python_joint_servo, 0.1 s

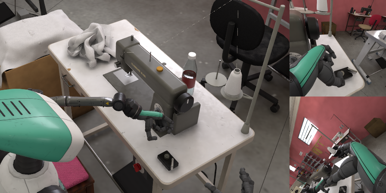R joints 17 32 19 108 -79 54 -144, 543 -265 312, 20 98 1, 98 -20 8, 96, tips 15 -12 123, 21 106 124, 4 106 125, -13 107 122, -28 104 102. L joints 53 49 -52 95 -101 35 -144, 599 101 109, 0 -72 -70, -99 8 -8, 29, tips 16 -16 107, 16 -77 108, 6 -43 74, -10 -40 66, -21 -39 59. Torso joints 211. Camera -93 -698 1315, 43 58 -69, 82 -57 4
right.servo_j([0.299, 0.566, 0.328, 1.879, -1.387, 0.936, -2.519])
right.gripper.move(0.096)
right.move_thumb(0.015, -0.012, 0.123)
right.move_index(0.021, 0.106, 0.124)
right.move_middle(0.004, 0.106, 0.125)
right.move_ring(-0.013, 0.107, 0.122)
right.move_little(-0.028, 0.104, 0.102)
left.servo_j([0.926, 0.859, -0.903, 1.657, -1.767, 0.602, -2.513])
left.gripper.move(0.029)
left.move_thumb(0.016, -0.016, 0.107)
left.move_index(0.016, -0.077, 0.108)
left.move_middle(0.006, -0.043, 0.074)
left.move_ring(-0.010, -0.040, 0.066)
left.move_little(-0.021, -0.039, 0.059)
torso.move(0.211)

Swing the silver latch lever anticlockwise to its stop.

right.servo_j([0.299, 0.567, 0.328, 1.877, -1.387, 0.936, -2.520])
left.servo_j([0.914, 0.884, -0.869, 1.639, -1.636, 0.613, -2.608])
